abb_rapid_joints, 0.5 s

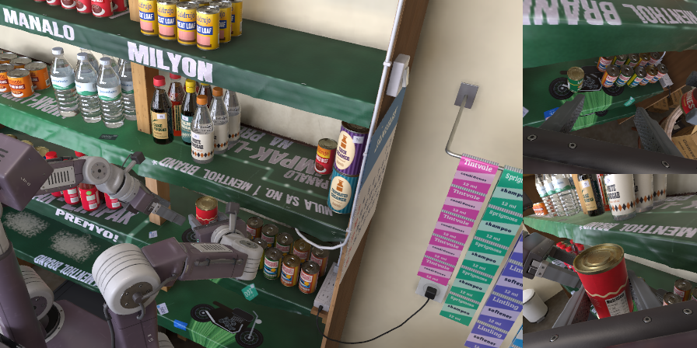R joints 28 -13 130 76 72 -113, 397 -93 309, 58 74 -34, 78 -62 0, 53. L joints -16 -13 119 24 34 -23, 416 21 262, 57 -40 -72, -46 -88 13, 79. Torso joints 538. Camera -360 -584 1098, 74 34 -58, 45 -89 6
T_ROB_R: MoveAbsJ [27.8,-12.5,130.0,76.5,71.9,-113.4], vmax, fine, tool0;
T_ROB_R: g_MoveTo 52.5;
T_ROB_L: MoveAbsJ [-16.3,-13.4,118.8,23.6,34.5,-23.2], vmax, fine, tool0;
T_ROB_L: g_MoveTo 79.2;
Set_torso [537.7];

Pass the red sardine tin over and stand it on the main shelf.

T_ROB_R: MoveAbsJ [22.7,-9.0,107.1,72.6,64.8,-90.0], vmax, fine, tool0;
T_ROB_R: g_MoveTo 42.4;
T_ROB_L: MoveAbsJ [-24.1,4.3,133.7,24.9,-16.3,-17.7], vmax, fine, tool0;
